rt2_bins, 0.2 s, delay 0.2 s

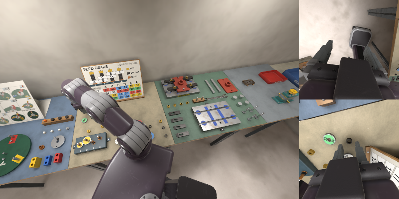R 566 -357 54, 0 0 -100, 49 -87 0, 35. L 357 283 237, 0 0 -100, 0 -100 0, 94. Base. Head -72 54. Camera -34 -70 826, 17 -55 -81, -95 -30 0

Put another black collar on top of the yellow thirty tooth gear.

0 128 128 116 128 128 128 159 128 128 128 128 128 128 0 128 128 128 128 128
